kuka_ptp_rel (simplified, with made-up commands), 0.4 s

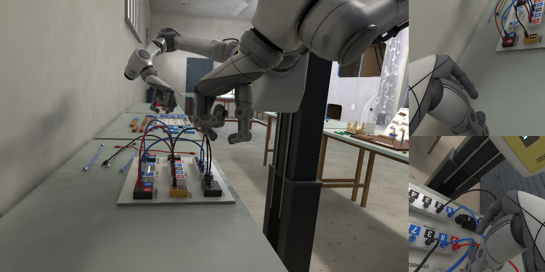R joints 93 61 -107 112 -41 59 58, 416 -109 271, 8 20 -98, -93 36 0, 12, tips 16 30 122, 18 71 124, 6 47 80, -11 43 71. L joints 90 136 -120 112 -42 50 99, 315 535 303, 0 0 -100, -70 71 0, 12, tips 16 -31 122, 18 -71 123, 6 -47 80, -11 -44 71. Torso joints 863. Base. Camera 419 973 400, -16 -97 -20, -99 15 5

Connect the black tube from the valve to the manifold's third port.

R: PTP_REL {A1 0.86, A2 -11.58, A3 0.93, A4 -24.44, A5 -4.32, A6 27.76, A7 -29.82}
R: GRIP(12.5)
L: PTP_REL {A1 -0.06, A2 0.17, A3 0.21, A4 0.11, A5 -0.07, A6 0.12, A7 0.10}
L: GRIP(12.3)
